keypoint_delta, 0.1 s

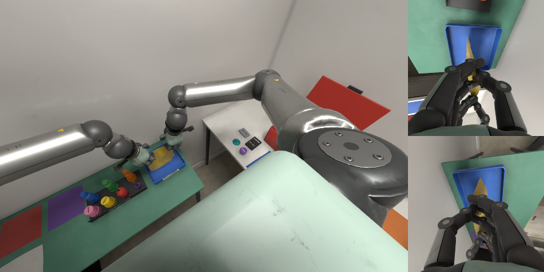R -162 611 379, -29 95 13, 49 26 -83, 0, tips 0 -6 145, 23 -6 143, 0 8 149, -23 -6 144. L -259 614 310, 3 95 32, -58 -25 77, 0, tips 0 3 145, 23 7 144, 0 -11 149, -23 3 144. Base. Camera 807, 0 82 57, 100 0 0

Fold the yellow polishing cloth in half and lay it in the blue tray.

R500500500t500512494i500500500m500485494r500500500 L500500500t500488494i500500500m500515494r500500499 B500500500
